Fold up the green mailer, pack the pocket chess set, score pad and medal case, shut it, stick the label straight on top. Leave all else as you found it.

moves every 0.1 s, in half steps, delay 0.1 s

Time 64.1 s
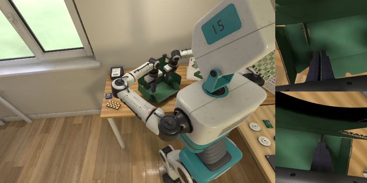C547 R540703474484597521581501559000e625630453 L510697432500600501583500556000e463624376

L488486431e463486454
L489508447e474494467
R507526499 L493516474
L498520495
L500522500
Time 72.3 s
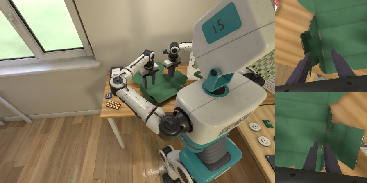C547 R549692466499600500587501548018e622626453 L504687438500600500588501548057e462618374

R589490554502500496500e565488495 L509578505
R586504548 L502580501
R576516541502500496500 L500580500
R547532526 L500580500
R519548512 L500578500e504532504
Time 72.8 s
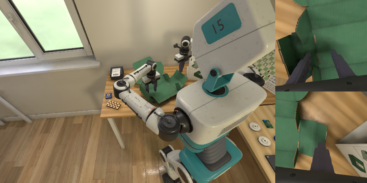C547 R572693480501600501587499549000e641626451 L506711438500600499587500548057e464631378

R504556504 L500556500e504522502
R502554501 L500530500
R498534499 L502522501
R498514499 L500522500
L500524500
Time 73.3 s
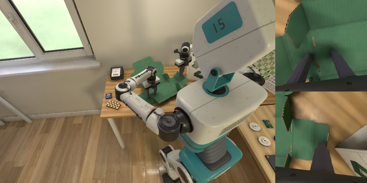C547 R572703480502600501587498549000e641629451 L506718438500600500588500548057e465634378

hold
hold
hold
hold
R498500504
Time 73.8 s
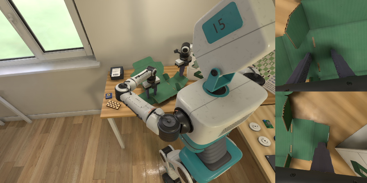C547 R572703480502600501587498549000e641630451 L506718438500600500588500548057e465634378

hold
R498502504
hold
hold
hold
R496464500497498501500
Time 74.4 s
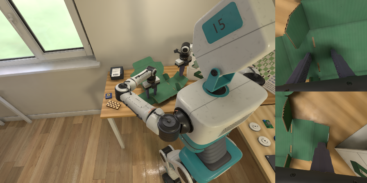C547 R572703480502600501587498549000e641630451 L506718438500600500588500548057e465634378

R493432496496494503535
R496446496
R498484495499498502540
R499500497500500500540
R497506496500500500540
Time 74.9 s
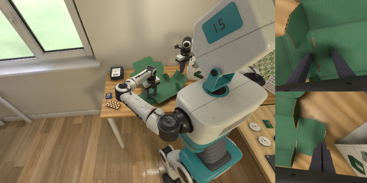C547 R572693478500600500586500551023e642626451 L506718438500600500588500548057e465634378

R496530498498500499540
R496560500498500499529
R496574500
R494568499500500500476e495520502
R492542498
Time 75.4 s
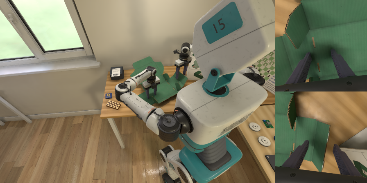C547 R571705477500600500586500551070e641631451 L506718438500600500588500548057e465634378

R489514499500500500460
R487502495500500500460
R488502494500500500460
R488502494500500500468
R490504497500500500500
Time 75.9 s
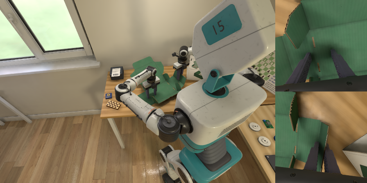C547 R567708475500600500586500551002e638632452 L506718439500600500588500548057e465635378

hold
hold
hold
R492482498
R485464495
R479460489
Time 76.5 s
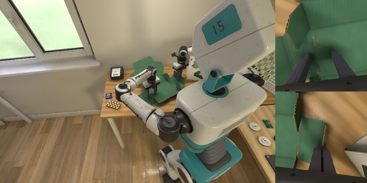C547 R566705475500600500586500551002e637631452 L506718439500600500588500548057e465635378

R477464488
R471466486
R468470484
R464476482
R461480480
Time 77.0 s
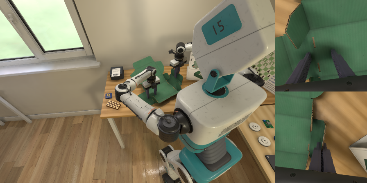C547 R559697471500600500586500551002e632628452 L506718439501600501588499548057e464635378

R460486477
R458494477e466494501
R456502476e464494500
R458508477e467498499
R471506486
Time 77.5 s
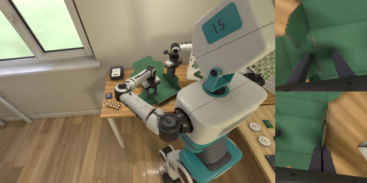C547 R548695464501600501586499550002e620626453 L506718439501600501588498548057e464634377

R493500496
R529496519
R558494536
R565506540
R554518534500500500513
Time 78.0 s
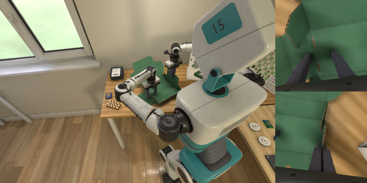C547 R552695467500600500586500551002e626626453 L506718439501600501588499548057e464634378

R532516521
R511506510
hold
R499502502501500498515
hold
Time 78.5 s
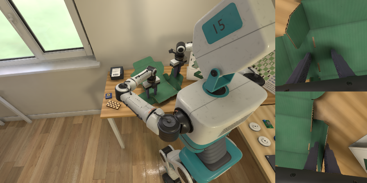C547 R560697471500600500586500551015e633628452 L506718439500600500588500548057e465634378

R497498501
R497472501
R499442502e501470498
R499428502e499462497
R499434502498500499500e495466497
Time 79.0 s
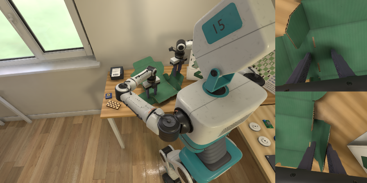C547 R560690471500600501586500551030e633625452 L506718439500600500588500548057e465634378

R498462504
R498490504
hold
R499502502
L496516498
L496478500500498500500
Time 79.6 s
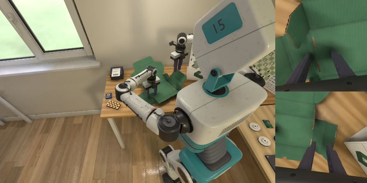C547 R560681471500600500586500551030e632620452 L506718439500600500588500548057e465634378

R493502496500500500515 L492432498500496500500e488462492
R463502472 L480398495500496500500e482442482
R432508448500500500528 L470400485500498500504
R423518443 L454426477
R433528451 L446452470498500499510
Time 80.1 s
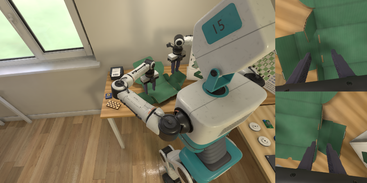C547 R550682464500600500586500551038e622621452 L501698436500600501586500550057e459623372

R457544469 L441478466
R480560486e484520501 L436494463500500500513
R494568495 L434502462
R500572500 L439502465
R501576503 L464502477
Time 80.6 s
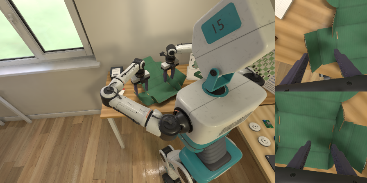C547 R542695458501600500586499551058e616625452 L485693428500600501586499550074e451622360

R502576501
R500576500 L500500500
R500572500
R500552500
R500530500e498508499
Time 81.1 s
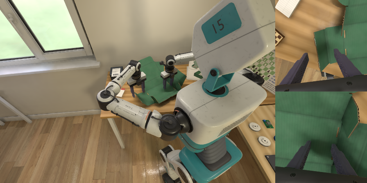C547 R542715458501600500586500551058e616636452 L481694425500600500586499550074e449623357

R500520500
R500526500
R501528498
hold
hold
hold
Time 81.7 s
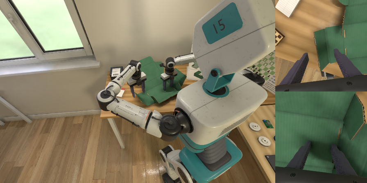C547 R542718458500600501586500551058e615637452 L481693425500600501586500550074e449623357

L500530504e501504503
L502558505
L504568504
L506562505500500500475
L507540508
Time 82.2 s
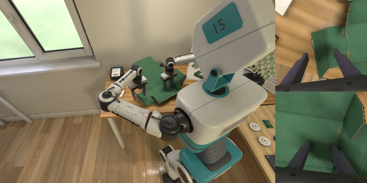C547 R542718458500600501586500551058e615637452 L482705425500600500586500550074e449626358

L509514509500500500460
L509502509500500500460
L509500509498500499460
L511502510498500499460
L511502510500500500466
